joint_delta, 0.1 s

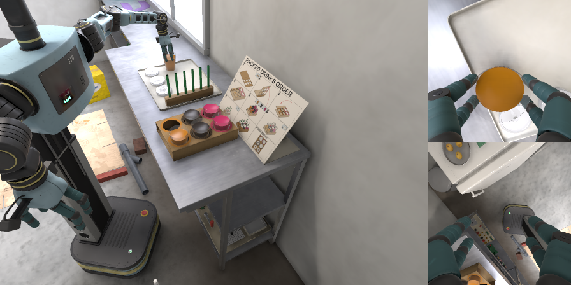R joints 128 102 -102 125 -80 115 21, 308 -411 1189, 0 0 -100, -100 -9 0, 84, tips 18 -50 132, 19 50 131, -19 50 131, -19 -50 131. L joints 102 104 -119 49 -75 69 -133, 204 774 982, 13 3 -99, 24 -97 0, 61, tips 19 39 131, 19 -38 131, -19 -39 131, -19 40 131. Torso joints 809. Base. Camera 673 -647 1698, -9 71 -70, 99 14 1

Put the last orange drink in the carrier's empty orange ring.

Ri500500500m500500500r500500500 L496506519508488509505485t500493499i500512499m500513499r500488499 B500500500
